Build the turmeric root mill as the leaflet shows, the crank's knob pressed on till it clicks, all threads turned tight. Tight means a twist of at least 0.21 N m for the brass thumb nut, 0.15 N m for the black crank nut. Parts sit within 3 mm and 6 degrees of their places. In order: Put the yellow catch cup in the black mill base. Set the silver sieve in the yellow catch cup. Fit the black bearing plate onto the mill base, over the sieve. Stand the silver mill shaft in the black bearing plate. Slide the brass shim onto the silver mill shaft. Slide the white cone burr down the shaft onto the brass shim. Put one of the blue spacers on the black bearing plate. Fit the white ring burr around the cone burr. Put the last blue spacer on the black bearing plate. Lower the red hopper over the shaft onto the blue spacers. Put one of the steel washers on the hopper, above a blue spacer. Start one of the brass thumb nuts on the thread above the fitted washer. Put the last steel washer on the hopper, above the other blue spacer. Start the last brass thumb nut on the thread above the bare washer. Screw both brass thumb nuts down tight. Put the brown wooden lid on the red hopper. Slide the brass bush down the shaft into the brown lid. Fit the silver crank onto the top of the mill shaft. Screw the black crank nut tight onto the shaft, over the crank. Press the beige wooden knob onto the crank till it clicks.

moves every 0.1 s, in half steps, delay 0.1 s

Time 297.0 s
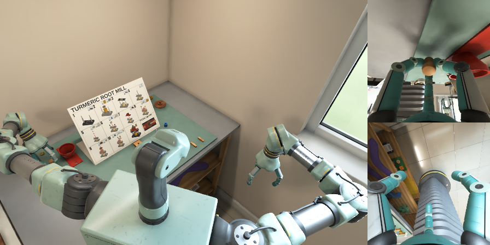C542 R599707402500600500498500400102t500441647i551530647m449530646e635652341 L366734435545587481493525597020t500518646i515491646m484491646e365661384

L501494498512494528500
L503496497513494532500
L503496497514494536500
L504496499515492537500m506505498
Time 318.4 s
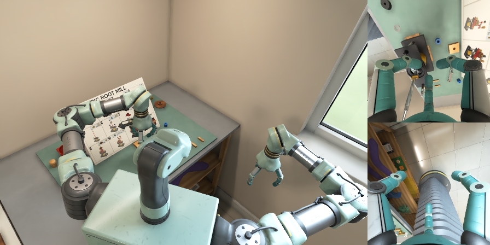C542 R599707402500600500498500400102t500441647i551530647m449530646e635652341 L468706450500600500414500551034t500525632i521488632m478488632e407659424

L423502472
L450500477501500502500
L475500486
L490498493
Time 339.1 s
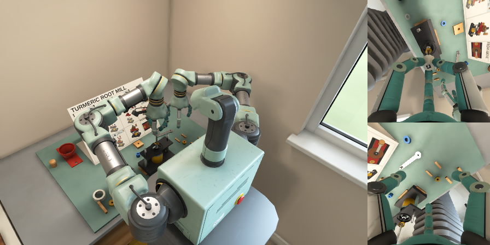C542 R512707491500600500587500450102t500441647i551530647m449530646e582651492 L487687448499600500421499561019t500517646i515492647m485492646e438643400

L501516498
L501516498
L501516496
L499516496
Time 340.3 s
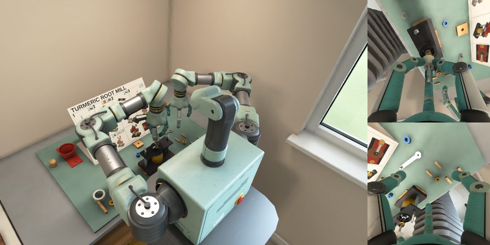C542 R512707491500600500587500450102t500441647i551530647m449530646e582651492 L487697448499600500421499561019t500517646i515492647m485492646e437649400

L501516496
L499514496
L499514498
L499514498
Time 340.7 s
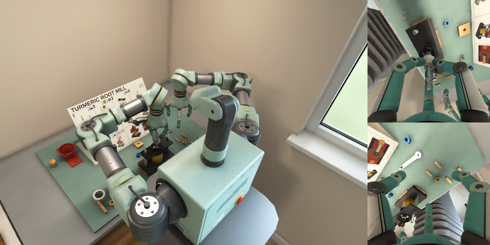C542 R512707491500600500587500450102t500441647i551530647m449530646e582651492 L487700448499600500421499561019t500517646i515491647m485492646e437652400

L499510498
L501504496
hold
hold
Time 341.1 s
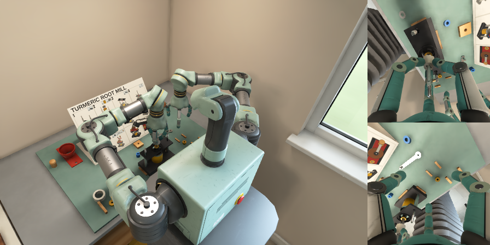C542 R512707491500600500587500450102t500441647i551530647m449530646e582651492 L487702448499600500421499561019t500517646i515491647m485492646e437653400

hold
L499502498
L499508498
hold
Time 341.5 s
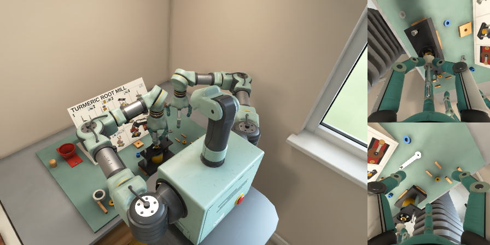C542 R512707491500600500587500450102t500441647i551530647m449530646e582651492 L487703448499600500421499561019t500517646i515491647m485492646e437653400

L501504496
hold
hold
hold
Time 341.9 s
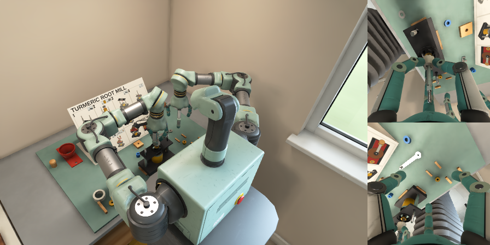C542 R512707491500600500587500450102t500441647i551530647m449530646e582651492 L487704448499600500421499561019t500517646i515491647m485492646e437654400

L499508496
L499520496m511506494
L499526496
L499522498
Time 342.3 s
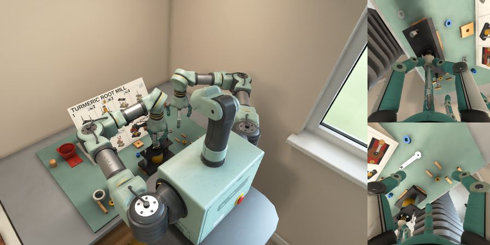C542 R513707491500600500587500450102t500441647i551530647m449530646e582651492 L487706447499600500421499561019t500517646i515491647m485492646e437656399

L499512498
hold
hold
Rt500503500i497498500m504497501 Lt500493497i490506495m509505496
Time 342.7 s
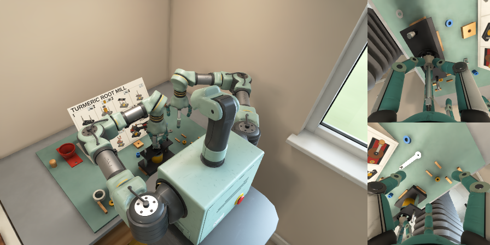C542 R512707491500600500587500450102t500441647i551530647m449530646e582651492 L487709448499600500421499561019t500517646i515491647m485492646e437658399

Rt500511500i490494500m511494501 Lt500498499i497502499m503502499
Rm511494500 Lt500501500i501500500m499500500
Rt500508500i490494500m510494500 Lt500502500i502499500m498499500
Rt500505500i490494500m510494500 Lt500503500i503498500m497498500
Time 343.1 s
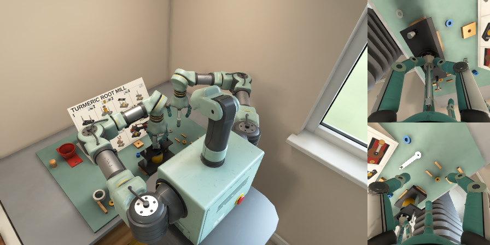C542 R513707491500600500587500450082t500450647i543525647m459524647e582651492 L487709448499600500421499561022t500519647i516491647m484491647e437658399

Rt500505500i490494500m510494500 Lt500504500i504498500m497498500
Rt500511500i489494500m511494500 Lt500512500i510494500m490494500
Rt500512500i489494500m511494500 Lt500519500i516491500m484490500
Rt500513500i489494500m505497500 Lt500516500i515491500m485491500
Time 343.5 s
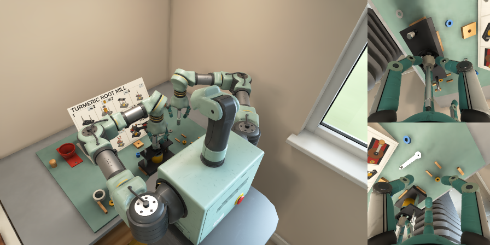C542 R512707491500600500587500450057t500460647i531518647m470517647e582651492 L487709448499600500421499561038t500528647i523487647m477487647e437658399

Rt500513500i495497500m505497500 Lm490494500
Rt500506500i496497500m504498500
Rt500502499i498498499m502499499 Lt500501500
R499496496t500505498i492495497m507496497 L501496496t500501500
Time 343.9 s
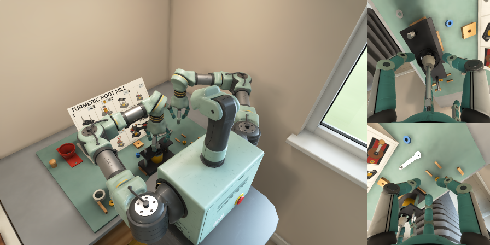C542 R512707491500600500587500450038t500472647i523513647m477514647e582651492 L487709448499600500421499561065t500540647i536480647m465480647e437658399

R487492491t500502500i499500500m501499500 L500482494
R470488483 L499466488e495488497
R442494471m498501501 L492452463
R416504459 L481448433500502500500
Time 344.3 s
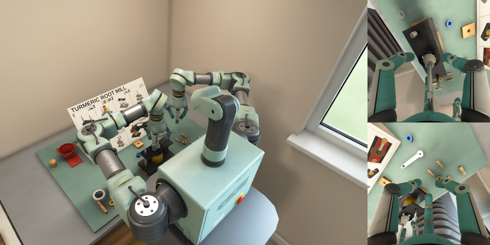C542 R510706489500600500587500450033t500474647i521512647m479512647e580651492 L487706447499600500421499561066t500541647i536479647m465480647e437657399

R390520448 L462460401
R373530438 L440478384500504500500
R366542430 L417510382499510498500
R369548425 L399534393499518498500
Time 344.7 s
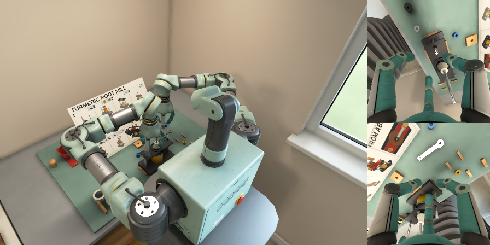C542 R491710480501600500587499450034t500474647i521513647m478513647e562653493 L480700430499600501422499562067t500541647i536479647m465480647e427654391

R379558418500498500500 L389554409498524499500
R393564414 L384562420498524501500e422534370
R416566414501496502500 L384566427498524501500e434536367
R439560422 L383570429500522500500
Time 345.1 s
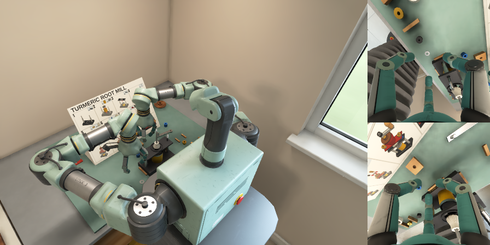C542 R469720466501600500587499451034t500474647i521513647m478513647e539660487 L461709414500600500431500572067t500541647i536479647m465480647e411658370

R464548439 L384570433501520502500
R482534457501498502500 L387568436501520502500
R494516477 L399560443501518502500
R499506490 L416550451500516500500
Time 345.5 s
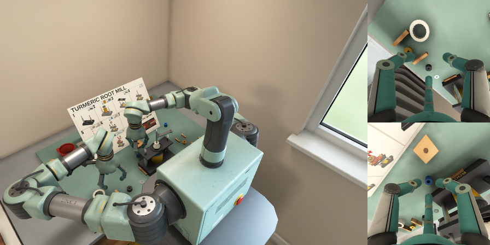C542 R463729456500600500588500452034t500474647i521513647m478513647e528667482 L440722402500600500441500580067t500541647i536479647m465480647e403664346

L438536465500510500500
L460524476498506501500
L480510487499504502500
hold
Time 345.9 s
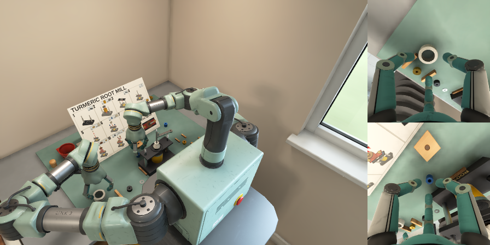C542 R462730455500600500588500453034t500474647i521513647m478513647e527668481 L429729396501600500446500584067t500541647i536479647m465480647e401666332

L500498500
hold
hold
hold
hold
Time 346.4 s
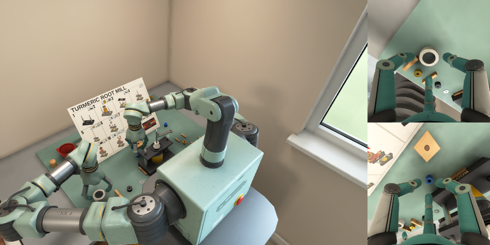C542 R462730455500600500588500453034t500474647i521513647m478513647e528668481 L428729396500600500446500584067t500541647i536479647m465480647e401665331

R504496501 L504496501
L507496502
R505498503
R502498501
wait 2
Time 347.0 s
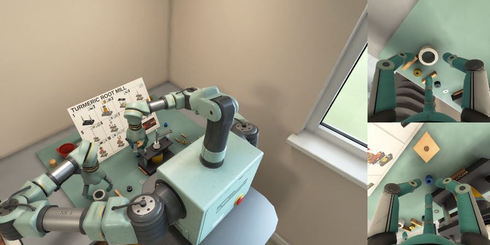C542 R463729456500600500588500453034t500474647i521513647m478513647e528668482 L429729396500600500446500584067t500541647i536479647m465480647e401666332

hold
R504506499
R504516499
R504530499
R502536499
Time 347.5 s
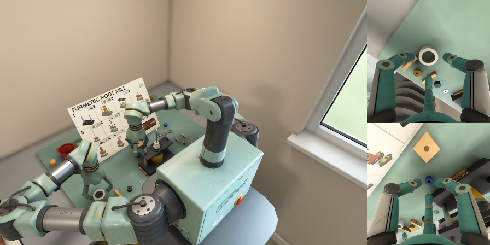C542 R463731455500600500588500453034t500474647i521513647m478513647e528669481 L429729396500600500446500584067t500541647i536479647m465480647e401666332

R501534498
R501528498
R502518499
R504514499
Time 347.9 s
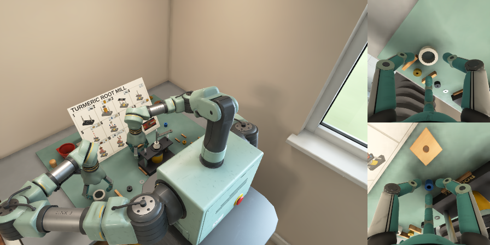C542 R463737455500600500588500453034t500474647i521513647m478513647e528673481 L429729396500600500446500584067t500541647i536479647m465480647e401666332

hold
hold
hold
Rt500505500i496497500m504498500
Rt500506500
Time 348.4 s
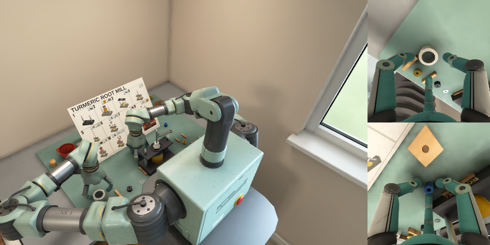C542 R463739455500600500588500453034t500474647i521513647m478513647e528674480 L429729396500600500446500584067t500541647i536479647m465480647e401666332

Rt500506500i495497500m504498500
Rt500506500i495497500m504497500
Rt500506500i495497500m504497500
Rt500506500i495497500m504497500
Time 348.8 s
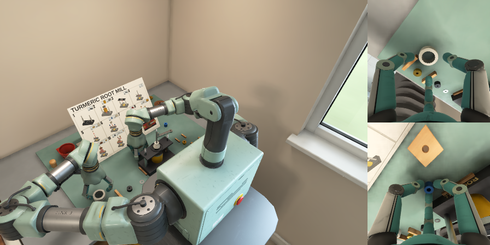C542 R463739455500600500588500453022t500481647i517509647m483510647e528674480 L429729396500600500446500584067t500541647i536479647m465480647e401666332

Rt500506500i495497500m505498500
Rt500503498i496498498m504498498
Rt500506496i491495494m509495495
Rt500510494i486492491m513492492
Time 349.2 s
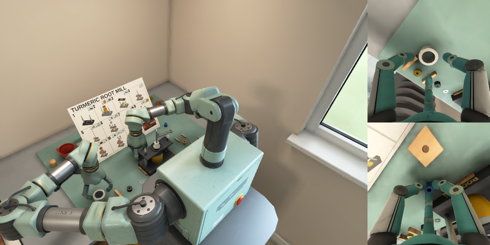C542 R463739455500600500588500453016t500486648i514508648m485509648e528674480 L429729396500600500446500584067t500541647i536479647m465480647e401666332

R502496499t500511494i486491491m514492492
R502482501
R507464502t500510495i487492493
R518440512
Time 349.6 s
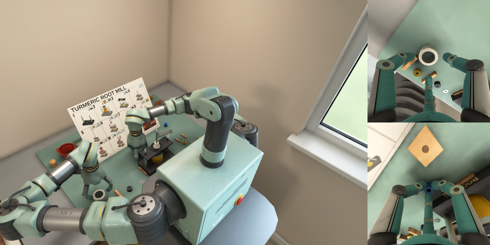C542 R463738455500600500588500453014t500486646i513507646m486508646e528674480 L429729396500600500446500584067t500541647i536479647m465480647e401666332

R535422519
R555406534e553450533
R575396545e573444538
R589390550e586434538
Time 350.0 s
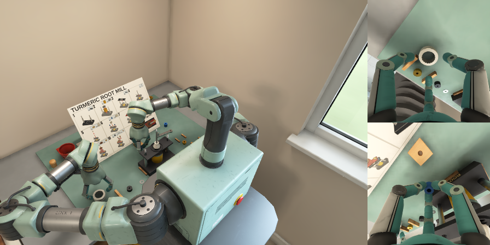C542 R467726458500600500588500453014t500486646i513508646m486508646e533666484 L429729396500600500446500584067t500541647i536479647m465480647e401666332

R593388544
R599392526
R599400504498500499500
R592418478
